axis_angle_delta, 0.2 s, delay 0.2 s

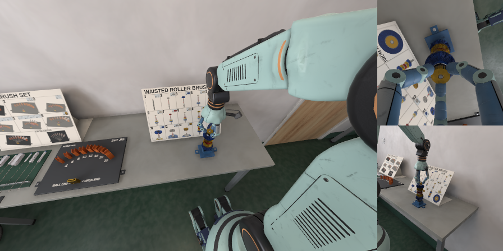R 340 -29 185, -1 0 -100, -46 89 1, 24, tips 0 -19 146, 18 9 147, -17 11 146. Base. Camera 49 183 634, 60 -22 -77, -35 -94 0

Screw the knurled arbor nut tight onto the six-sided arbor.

position: 0.1 0.0 0.1; rotation: -0.01 0.00 -1.00 50.1; gripper: 0.9; thumb: 0.0 1.3 -0.6; index: -1.8 -0.8 -1.0; middle: 1.5 -1.1 -0.9
